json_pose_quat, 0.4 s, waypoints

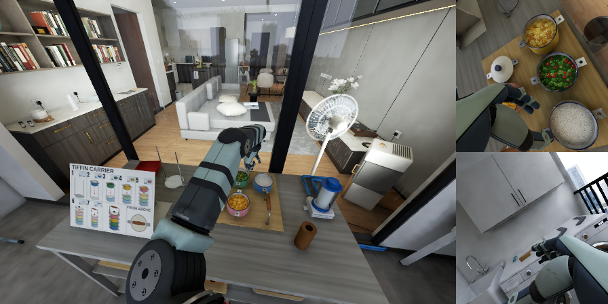R 301 -588 340, 98 20 -7, 21 -97 9, 81, tips 13 -10 103, 18 89 104, 3 90 105, -11 90 102. L 566 513 193, 55 -17 -82, 78 -25 57, 37, tips 13 -13 105, 20 -62 106, 5 -65 105, -9 -34 56. Base. Head 56 34. Camera 102 73 698, 46 69 -56, 83 -56 0
{"right": {"position": [0.301, -0.588, 0.340], "rotation": [0.037, -0.722, -0.108, -0.683], "gripper": 0.081, "thumb": [0.013, -0.010, 0.103], "index": [0.018, 0.089, 0.104], "middle": [0.003, 0.090, 0.105], "ring": [-0.011, 0.090, 0.102]}, "left": {"position": [0.566, 0.513, 0.193], "rotation": [0.242, 0.769, 0.565, 0.179], "gripper": 0.037, "thumb": [0.013, -0.013, 0.105], "index": [0.020, -0.062, 0.106], "middle": [0.005, -0.065, 0.105], "ring": [-0.009, -0.034, 0.056]}, "base": [0.000, 0.000, 0.000], "head": [0.981, 0.597]}

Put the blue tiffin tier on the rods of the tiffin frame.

{"right": {"rotation": [0.037, -0.721, -0.108, -0.683]}, "left": {"position": [0.566, 0.513, 0.124], "rotation": [0.242, 0.769, 0.564, 0.180], "gripper": 0.023, "thumb": [0.013, -0.023, 0.104], "index": [0.020, -0.056, 0.105], "middle": [0.005, -0.057, 0.105]}}
